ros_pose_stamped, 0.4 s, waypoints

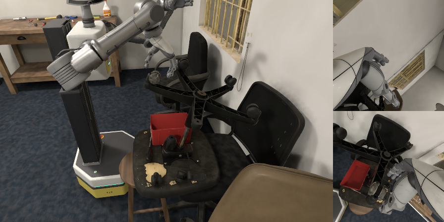R 387 -459 1171, -32 13 -94, 92 -19 -34, 83, tips 11 1 134, 25 101 135, 6 101 135, -11 102 131. L 575 40 1349, -14 -99 2, -97 14 -21, 104, tips 9 10 133, 25 -112 135, 7 -113 135, -11 -113 131. Camera 304 -1291 1545, 11 81 -58, 99 -14 0
right_pose: {position: {x: 0.3869, y: -0.4592, z: 1.1711}, orientation: {x: -0.766, y: -0.618, z: 0.086, w: 0.152}}
right_gripper: {position: 0.0832}
right_thumb: {thumb_x: 0.0105, thumb_y: 0.0013, thumb_z: 0.1336}
right_index: {index_x: 0.0246, index_y: 0.1006, index_z: 0.1353}
right_middle: {middle_x: 0.0065, middle_y: 0.1008, middle_z: 0.1354}
right_ring: {ring_x: -0.0113, ring_y: 0.1017, ring_z: 0.1313}
left_pose: {position: {x: 0.5746, y: 0.0396, z: 1.3490}, orientation: {x: 0.399, y: -0.573, z: 0.523, w: 0.489}}
left_gripper: {position: 0.1037}
left_thumb: {thumb_x: 0.0088, thumb_y: 0.0099, thumb_z: 0.1331}
left_index: {index_x: 0.0249, index_y: -0.1125, index_z: 0.1348}
left_middle: {middle_x: 0.0065, middle_y: -0.1125, middle_z: 0.1353}
left_ring: {ring_x: -0.0114, ring_y: -0.1132, ring_z: 0.1313}

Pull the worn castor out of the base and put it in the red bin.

right_pose: {position: {x: 0.3613, y: -0.4357, z: 1.1143}, orientation: {x: -0.763, y: -0.621, z: 0.090, w: 0.155}}
right_gripper: {position: 0.0787}
right_thumb: {thumb_x: 0.0106, thumb_y: 0.0036, thumb_z: 0.1336}
right_index: {index_x: 0.0246, index_y: 0.0981, index_z: 0.1358}
right_middle: {middle_x: 0.0065, middle_y: 0.0986, middle_z: 0.1354}
right_ring: {ring_x: -0.0113, ring_y: 0.0997, ring_z: 0.1313}
left_pose: {position: {x: 0.5747, y: 0.0395, z: 1.3490}, orientation: {x: 0.399, y: -0.573, z: 0.523, w: 0.489}}
